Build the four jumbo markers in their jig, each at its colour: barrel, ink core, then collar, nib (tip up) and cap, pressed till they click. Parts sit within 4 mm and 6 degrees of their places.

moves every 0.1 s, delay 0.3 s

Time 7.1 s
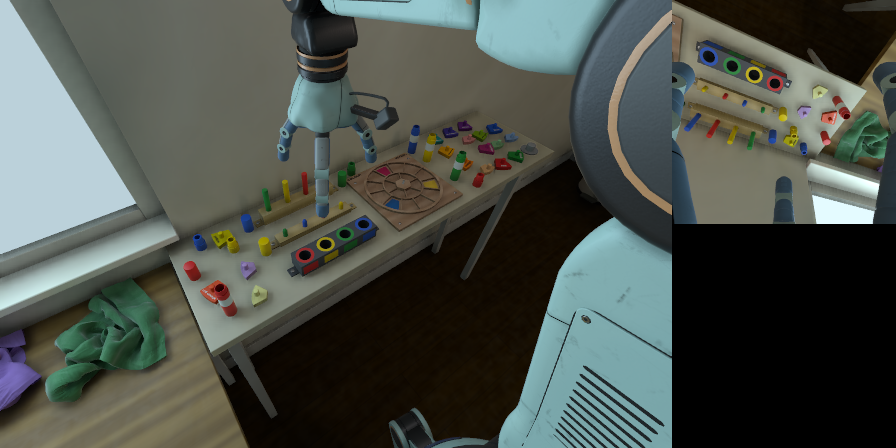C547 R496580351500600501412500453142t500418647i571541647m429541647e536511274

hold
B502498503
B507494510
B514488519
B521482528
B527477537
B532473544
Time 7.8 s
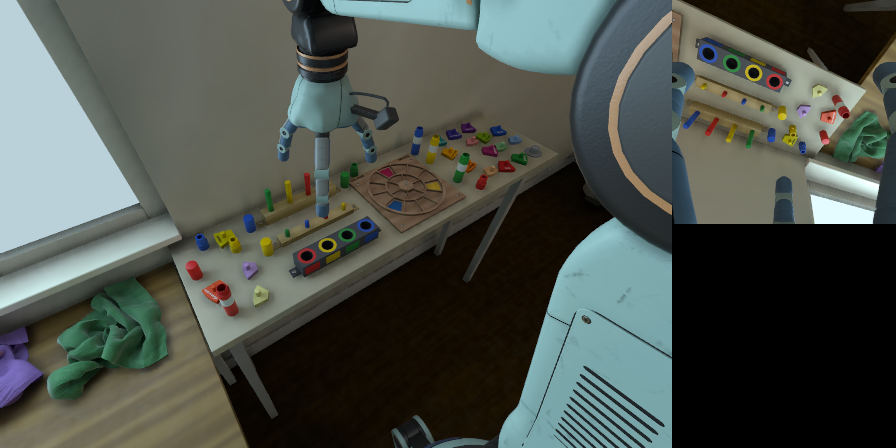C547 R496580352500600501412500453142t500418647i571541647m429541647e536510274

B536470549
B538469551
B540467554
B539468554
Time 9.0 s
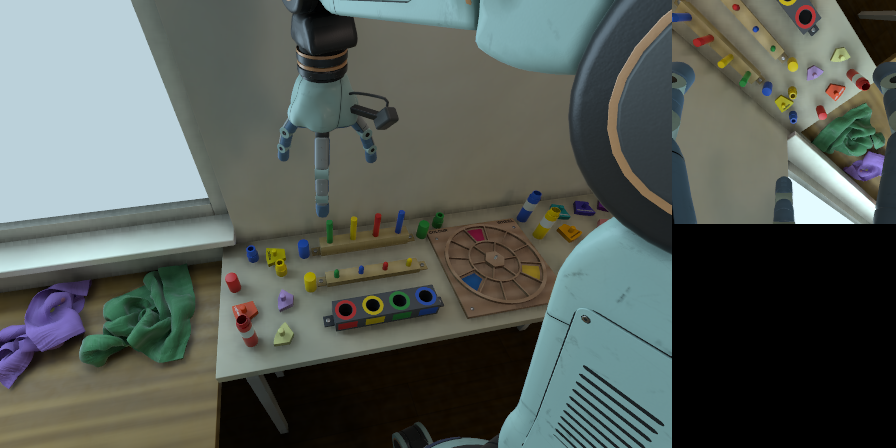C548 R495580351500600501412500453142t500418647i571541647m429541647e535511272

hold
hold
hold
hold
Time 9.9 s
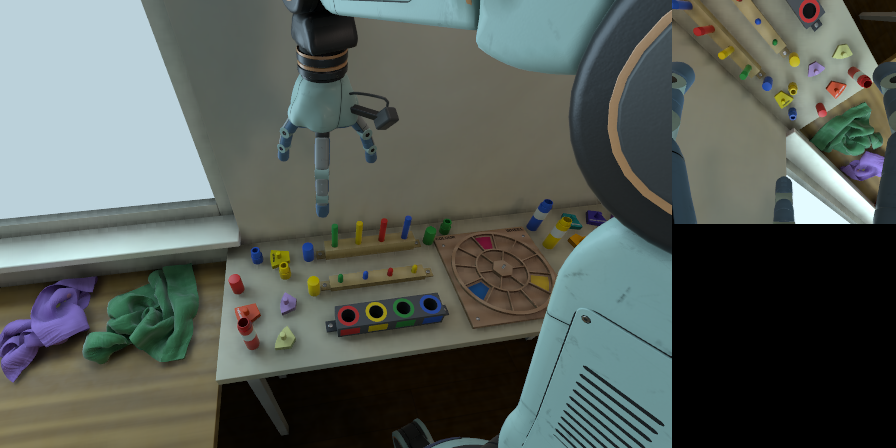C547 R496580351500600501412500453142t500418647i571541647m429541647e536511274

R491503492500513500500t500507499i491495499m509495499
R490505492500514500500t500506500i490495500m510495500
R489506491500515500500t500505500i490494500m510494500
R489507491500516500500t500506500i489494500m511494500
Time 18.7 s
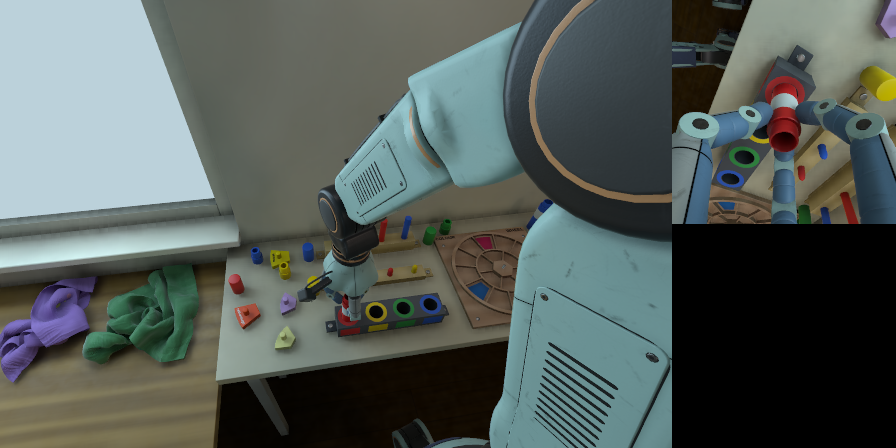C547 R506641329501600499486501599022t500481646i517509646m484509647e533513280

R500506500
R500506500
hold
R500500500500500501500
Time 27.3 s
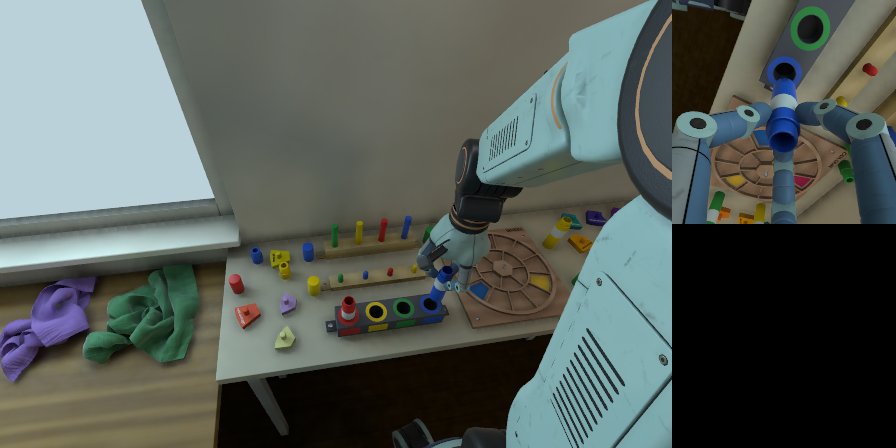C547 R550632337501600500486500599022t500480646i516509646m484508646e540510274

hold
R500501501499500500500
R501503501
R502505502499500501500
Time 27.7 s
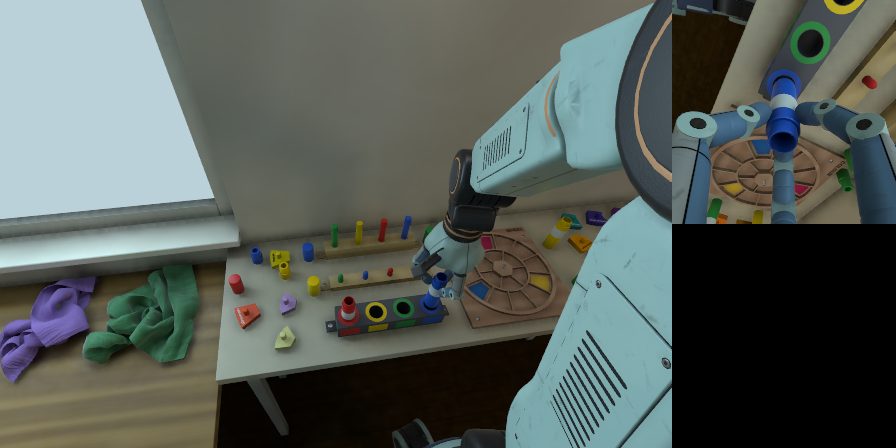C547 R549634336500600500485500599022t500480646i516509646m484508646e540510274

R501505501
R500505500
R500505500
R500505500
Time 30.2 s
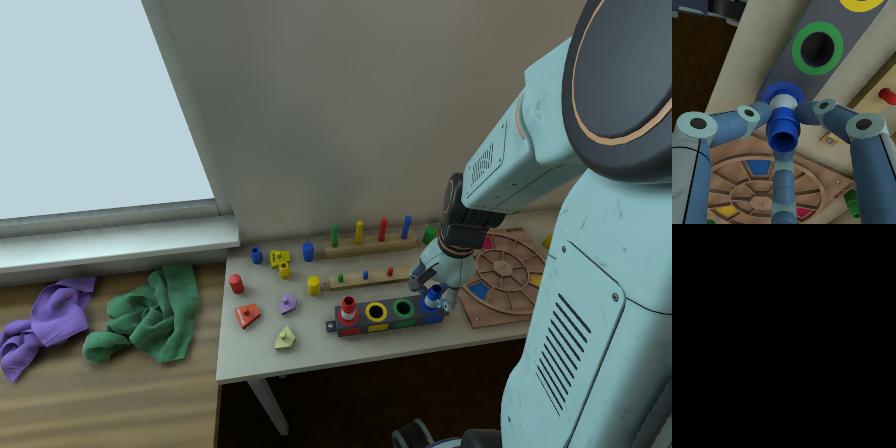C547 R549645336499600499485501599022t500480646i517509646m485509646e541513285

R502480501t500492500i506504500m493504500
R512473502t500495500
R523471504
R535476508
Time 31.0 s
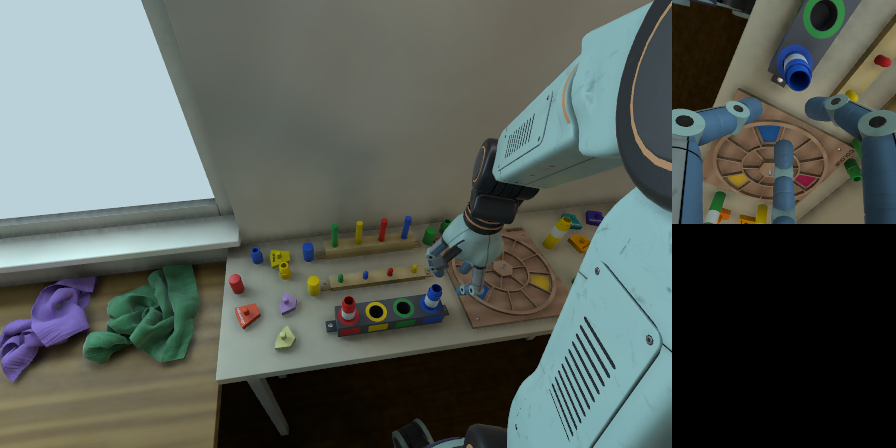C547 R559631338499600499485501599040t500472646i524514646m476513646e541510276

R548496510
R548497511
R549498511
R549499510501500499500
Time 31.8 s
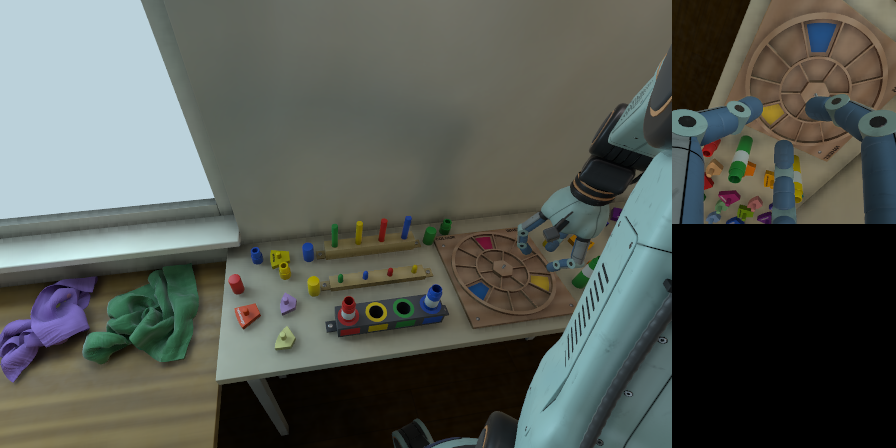C547 R602626347499600499485501599041t500472647i524514646m475514647e556516291

R548507510
R544511509
R537514508
R524515505
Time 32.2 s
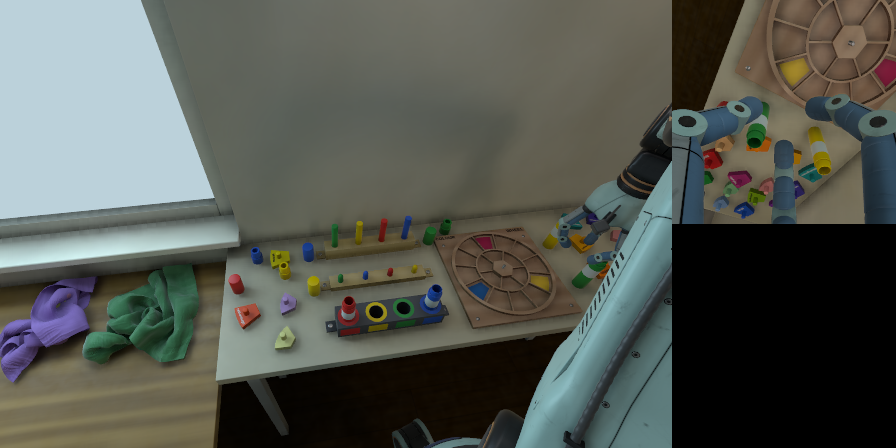C547 R624627351499600499485501599040t500472647i524514646m475514647e570522299

R512514503501500499500
R504508501
R501503500
hold
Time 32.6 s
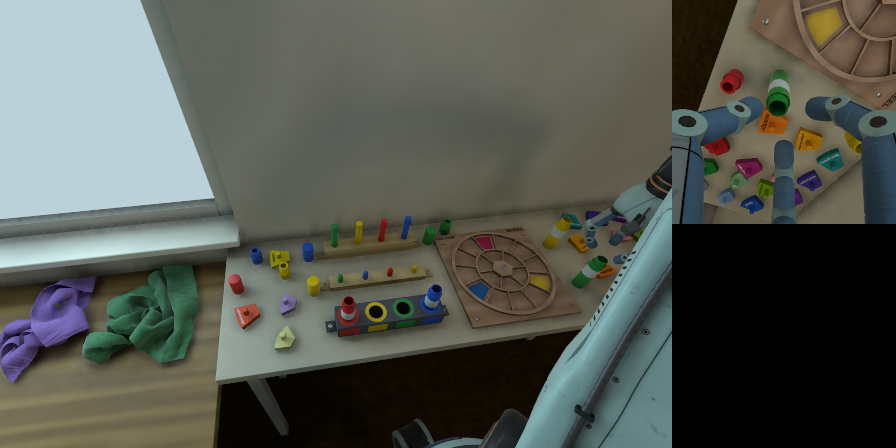C547 R640632354499600499485501599040t500472647i524514646m475514647e581530304

hold
R500505499
R501511498
R501517498
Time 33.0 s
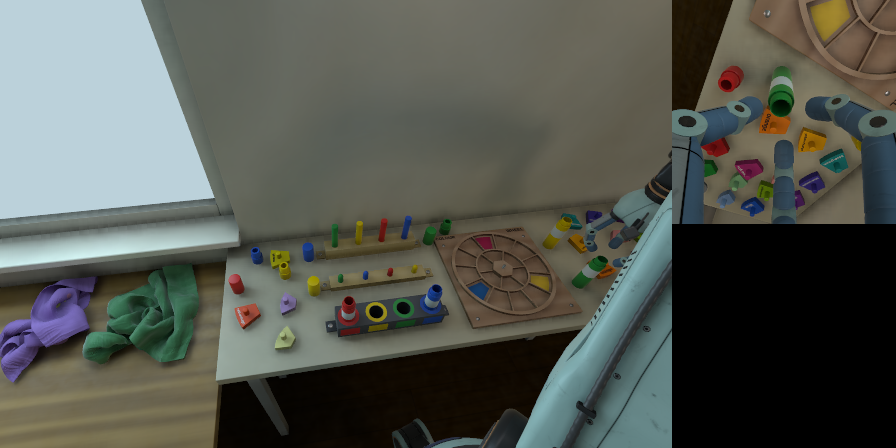C547 R641635355500600500485500599040t500472647i524514646m475514647e582531305

R500519499
R500518499
R500514500t500506500i496498501m505497500
R500509500
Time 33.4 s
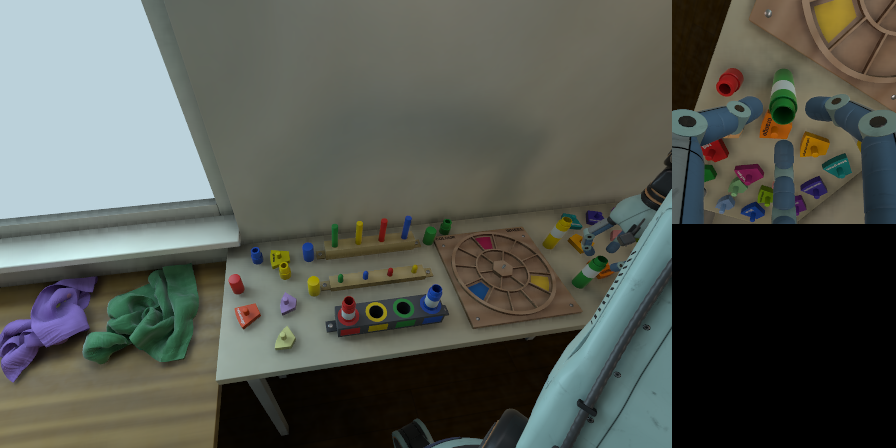C547 R641639354500600500485500599040t500472647i524514646m475514647e583533306

R500506500t500506500i496498500m505497500
Rt500506500i495497500m505497500
Rt500506500i495497500m505497500
Rt500506500i495497500m505497500
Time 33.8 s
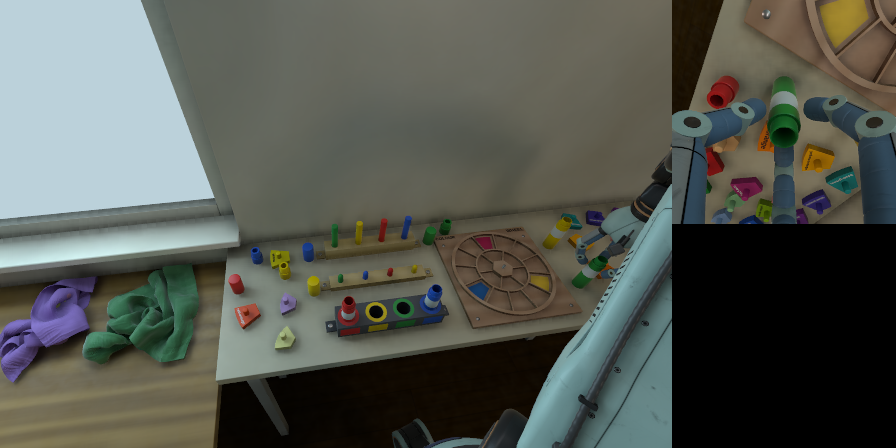C547 R641645354500600500485500599034t500476647i522513647m479512647e585535308

Rt500502499i498499499m502499499
Rt500505498i494496497m506497497
Rt500508496i490494495m510494495
R500499500t500510495i487492493m512493493
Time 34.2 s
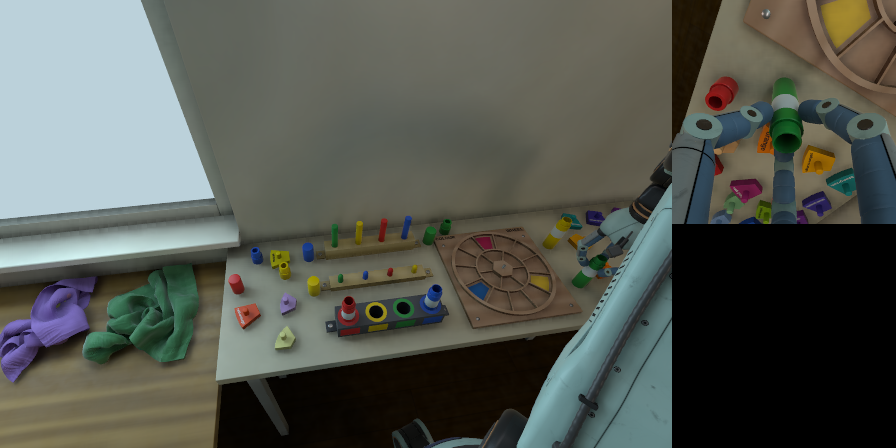C547 R641646354500600500485500599024t500482648i519511648m483510648e585535308

R499490500m511493494
R497478499
R487468497i488493494
R477462495m511494495
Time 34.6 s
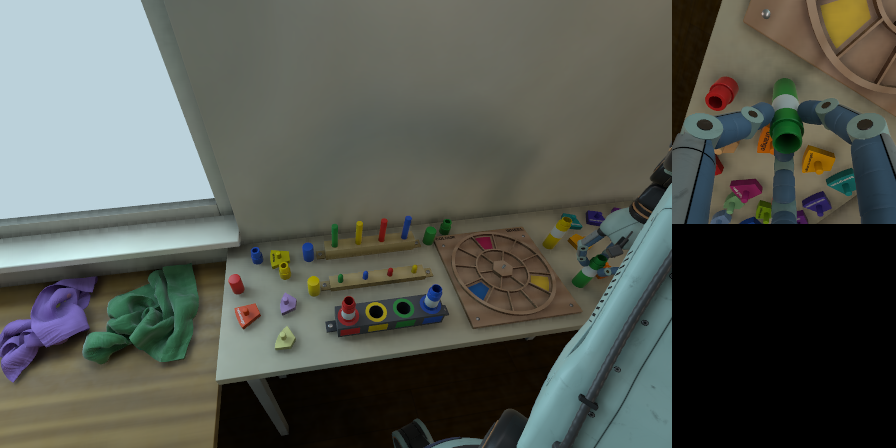C547 R641646354500600500485500599022t500483647i518511647m484509647e585535308

R467463493
R461467492
R457472492
R455476492
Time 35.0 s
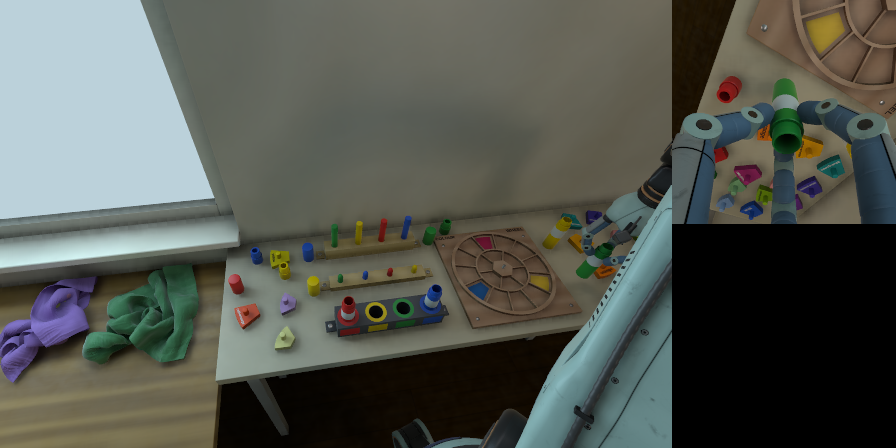C547 R636633353500600500485500599022t500483647i518511647m484509646e578528303

R452479491
R451482490500500501500
R451485490
R450486490500500501500
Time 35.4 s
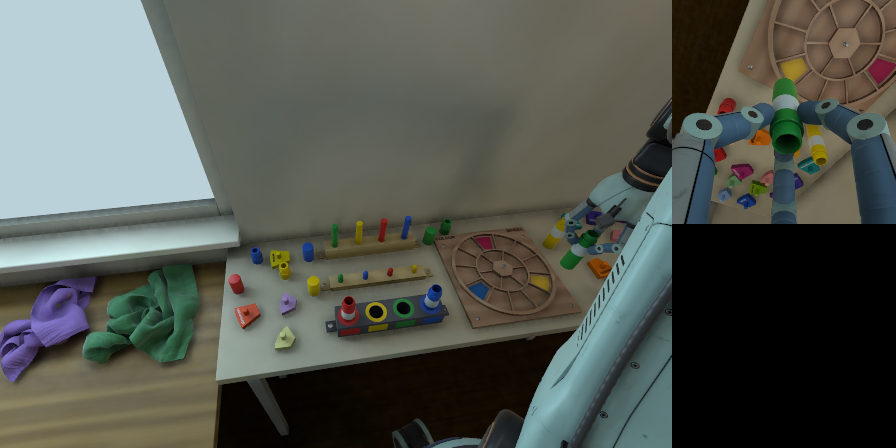C547 R617620349501600500485500599022t500483646i518511647m484509647e563518293

R450489490
R449491490500500501500
R449494490
R449497490500500501500
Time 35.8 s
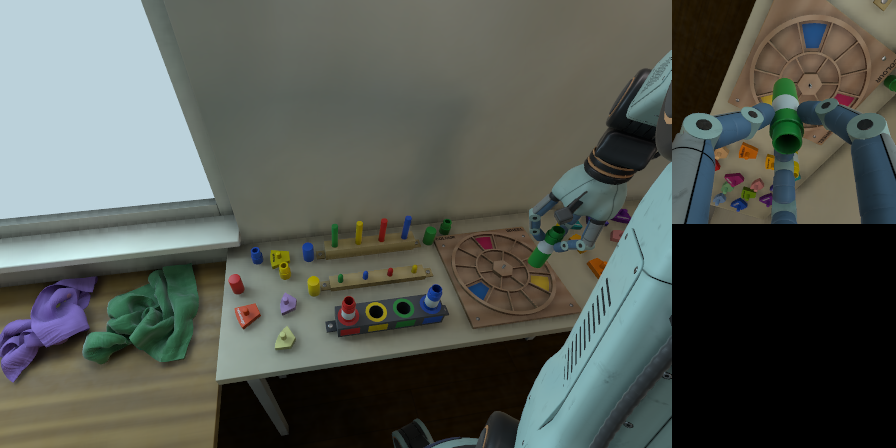C547 R595613345501600501485499599022t500483646i518511647m484509647e549512281

R448500490
R449504490
R450509490501500501500
R451513491
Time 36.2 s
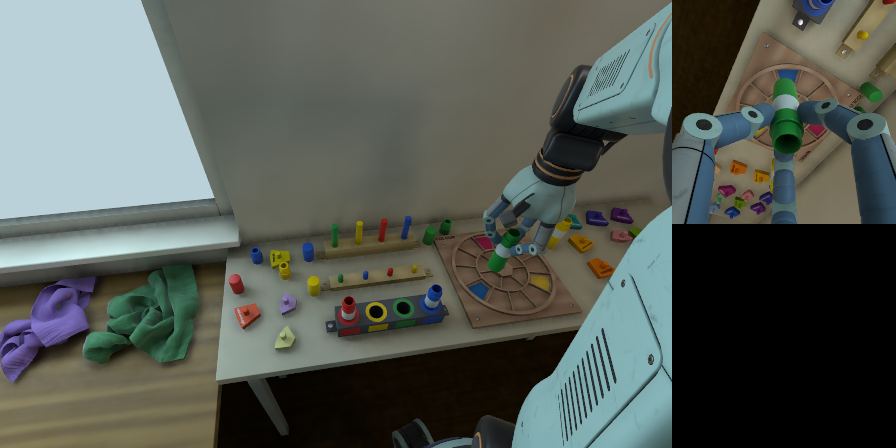C547 R572610340501600502485499599022t500483646i518511647m484509647e540509268

R453521491
R457529492
R468535495
R480536497
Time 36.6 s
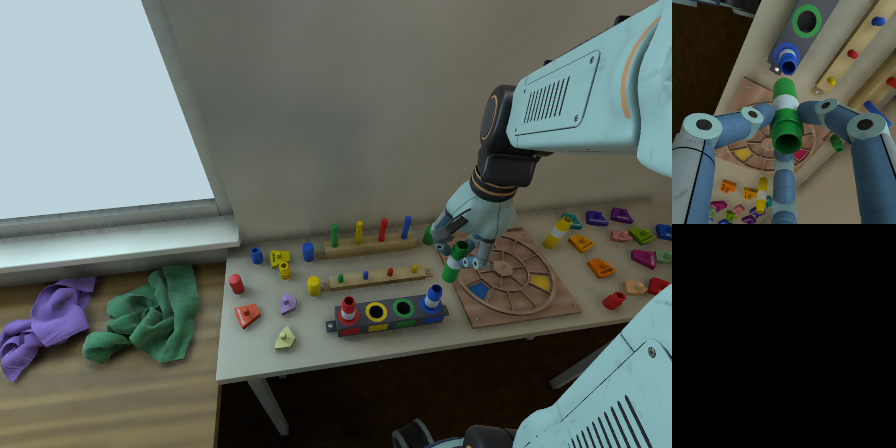C547 R550613336501600503485497599022t500483646i518511647m484509647e539508259

R489531498
R495522499
R499511500
R500503500
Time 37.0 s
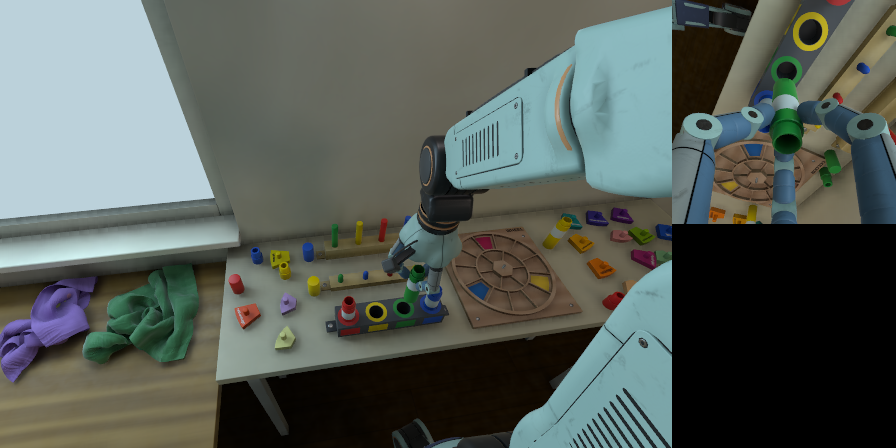C547 R536628333500600502485498599022t500483646i518511647m484509647e540509266

hold
hold
hold
R501502501
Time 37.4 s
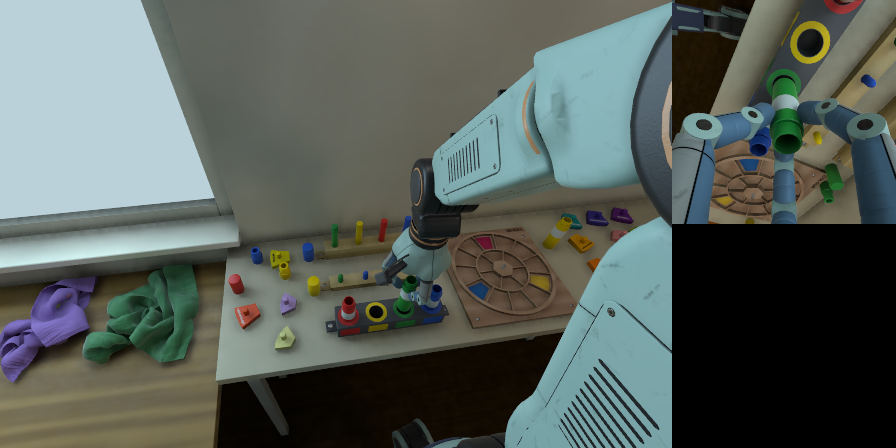C547 R535634333500600502485498599022t500483646i518511647m484509647e539509270

R502505501
R501506501
R500505500
R500505500
R500505500
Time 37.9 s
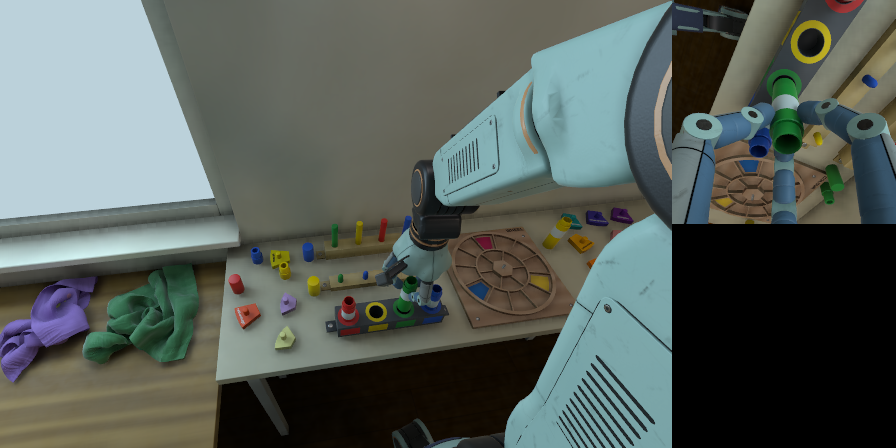C547 R535635333499600502485498599022t500483646i518511647m484509647e539510271

R500505500
R500505500
R500505500
R500505500
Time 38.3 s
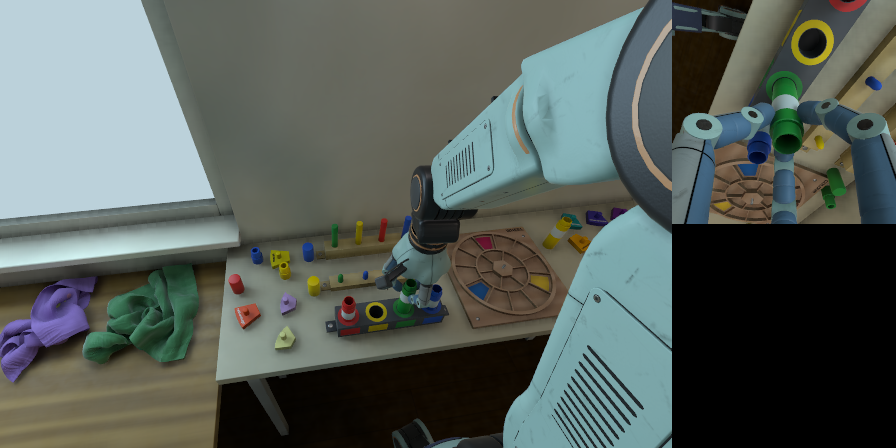C547 R535637333499600502486498599022t500483646i518511647m484509647e539510273

R500505500
R500505500
R500505500
R500505500
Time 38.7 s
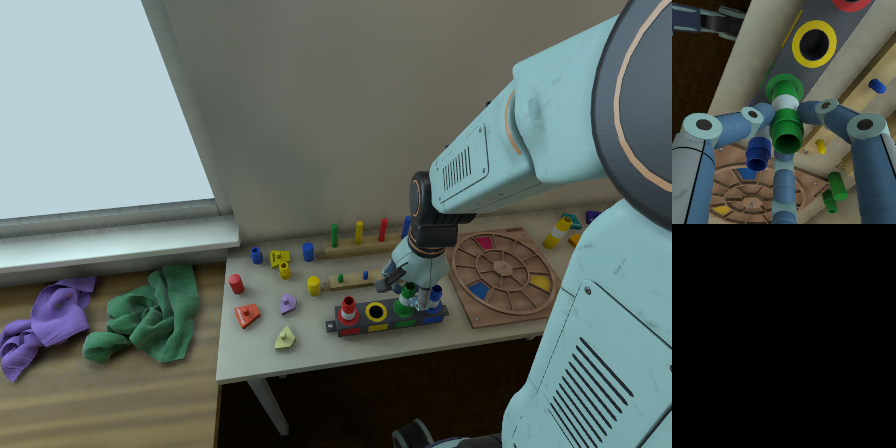C547 R535639333499600502485498599022t500483646i518511647m484509647e539511275

R500505500
R500505500
R500505500
R500505500
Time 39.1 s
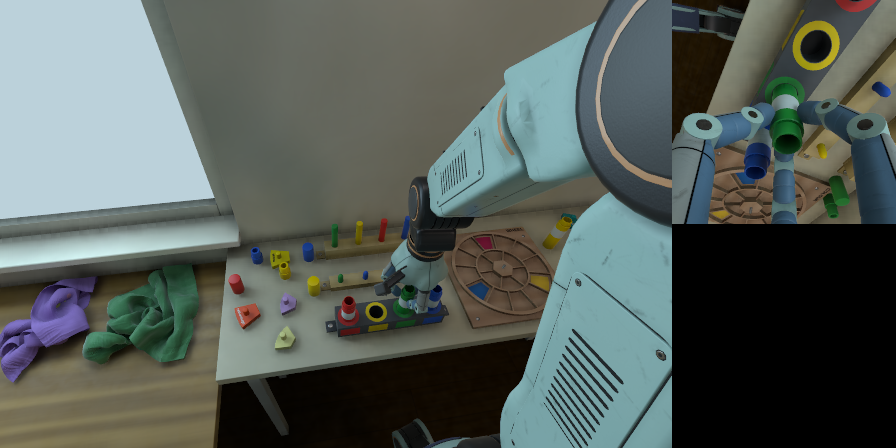C547 R535642333499600502485498599022t500483646i518511647m484509647e538511277

R500505500
R500505500
hold
hold
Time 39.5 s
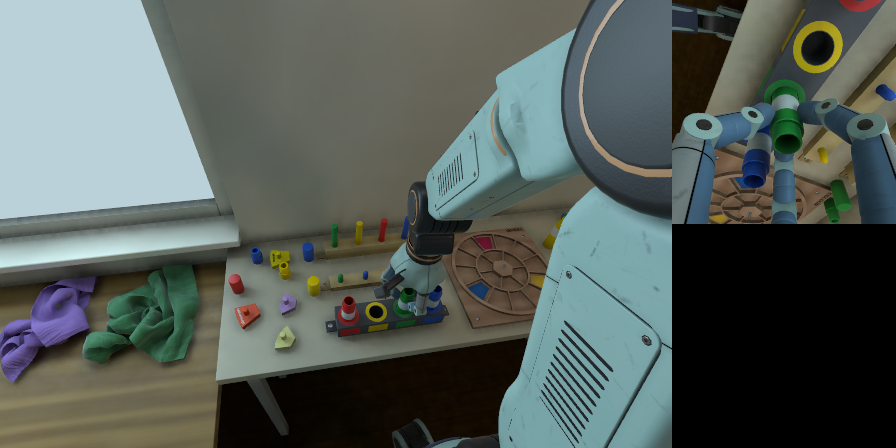C547 R535644333499600502485498599022t500483646i518511647m484509647e538512280

Rt500506497i491494496m509495496
R500499500t500502499i497498499m503498499
Rt500499500i501501500m499501500
R500497500t500497500i502502500m497502500
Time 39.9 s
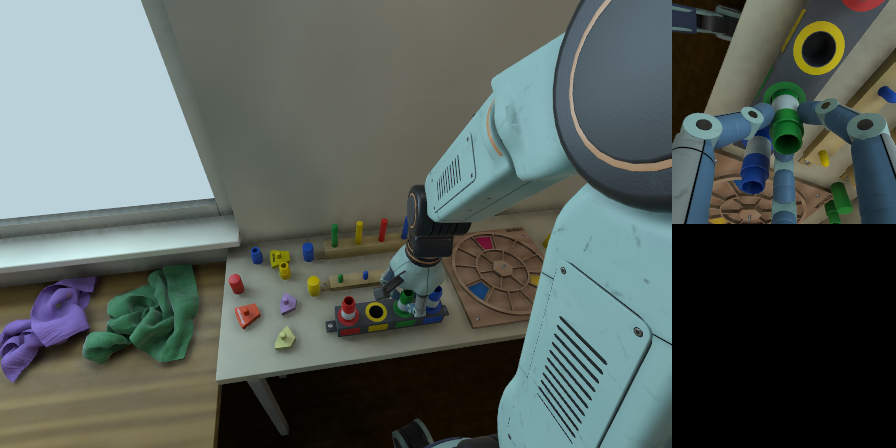C547 R535645333499600503485497599022t500483646i518511647m484509647e538512281

R500488500t500495500i504503500m496503500
R502478501t500490500i508504500m492505500
R512471505t500492500i505502500m494503500
R524469512
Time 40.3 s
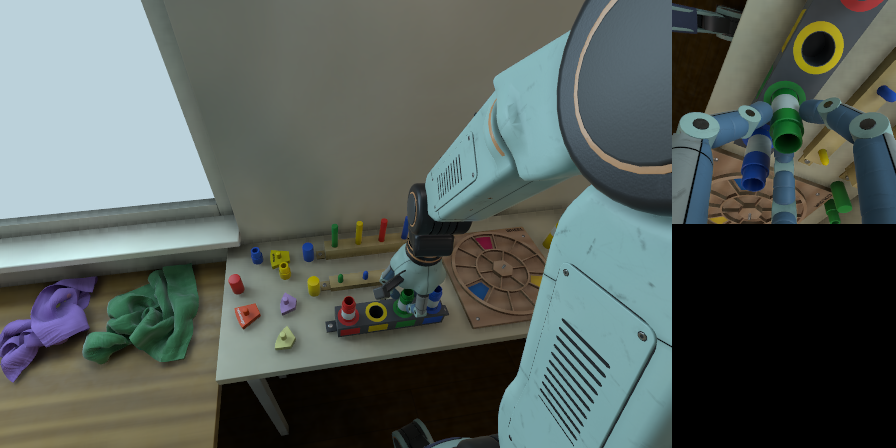C547 R535644333499600502485498599027t500480647i520512647m482511647e538512280

R535477518t500499500
R542485522
R546490523499500499500
R548493523
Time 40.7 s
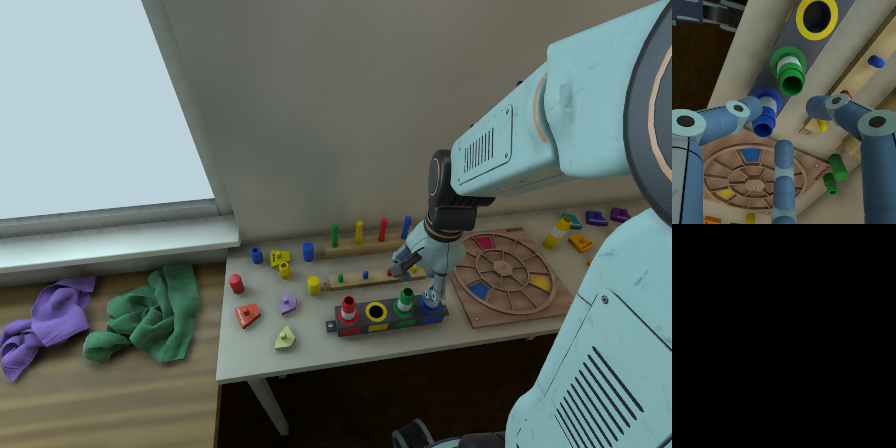C547 R542631337499600503485497599041t500471647i525514647m476514647e539510272

R548495524
R548496524
R548498524
R547500523
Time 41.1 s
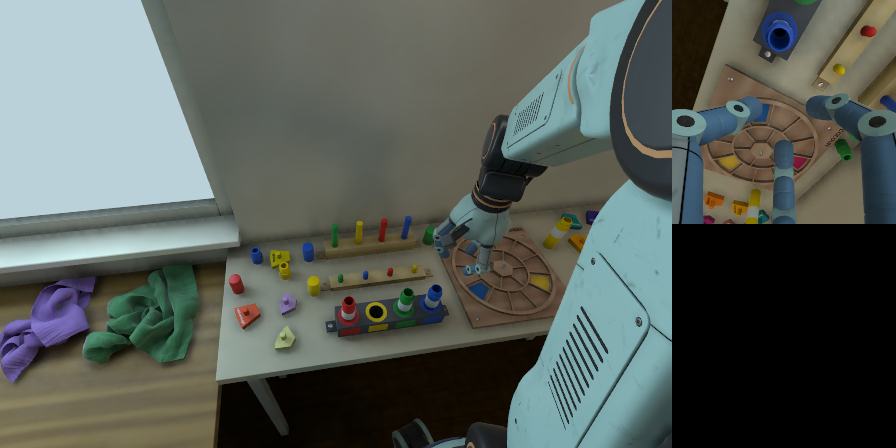C547 R563627347499600502485498599041t500471647i525514647m475514647e542511278

R548500524
R548500524
R547501524499500499500
R547503523
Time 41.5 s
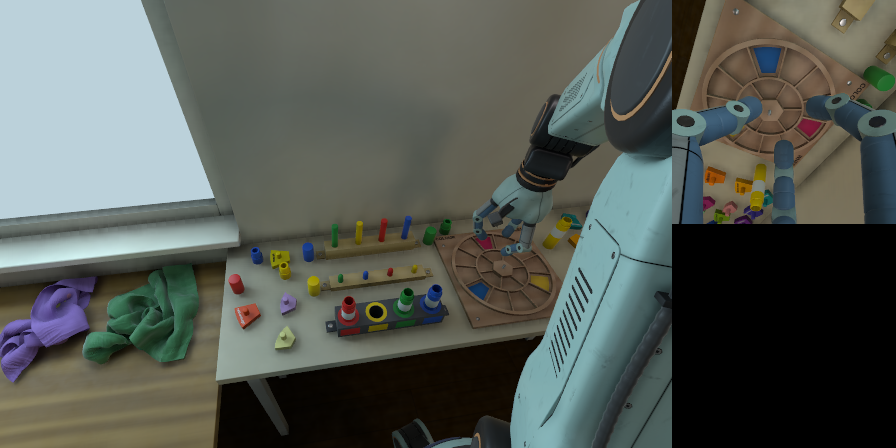C547 R584626357499600501485498599041t500471647i525514647m475514647e549515290

R547504523
R548504523
R547505523
R547508523
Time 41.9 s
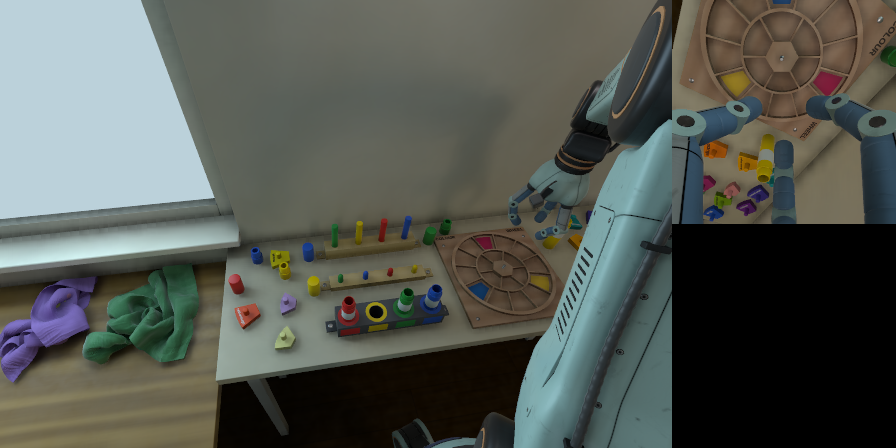C547 R605626367499600500485500599041t500471647i525514647m475514647e561522302

R543510522
R537511518
R526513513
R515512508
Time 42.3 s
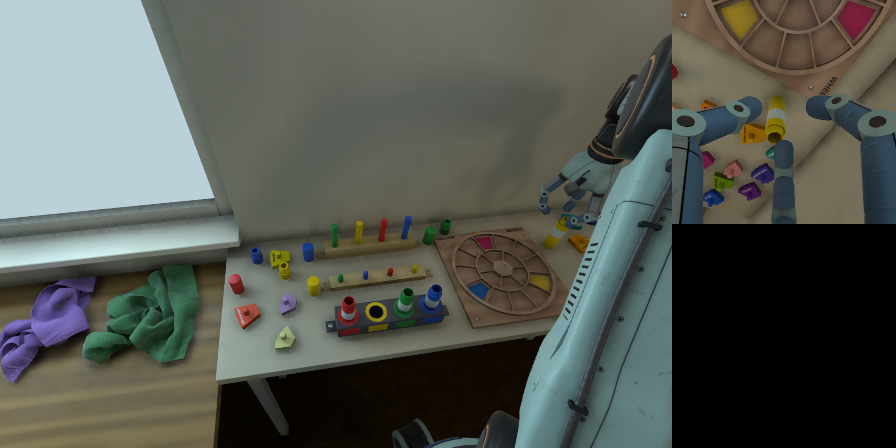C547 R626629377500600500485500599041t500471647i525514647m475514647e574534312

R506507504
R502502501
hold
hold
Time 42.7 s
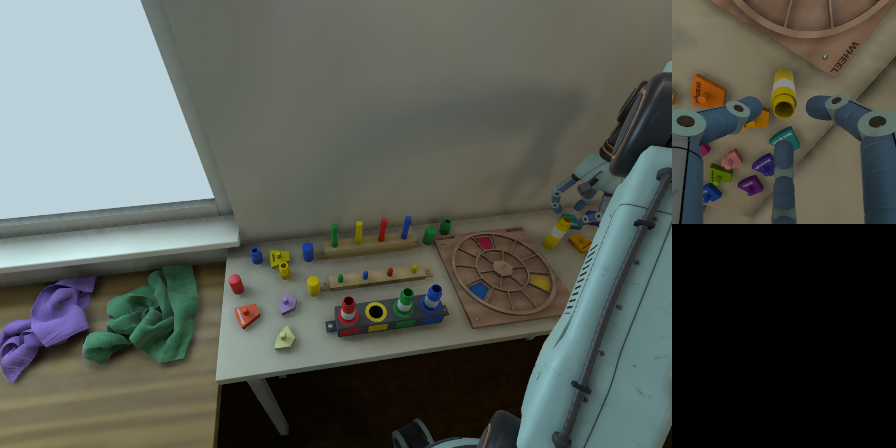C547 R636634382500600500485500599041t500471647i525514647m475514647e583544318

R500506500
R500512500
R500517500
R500518500
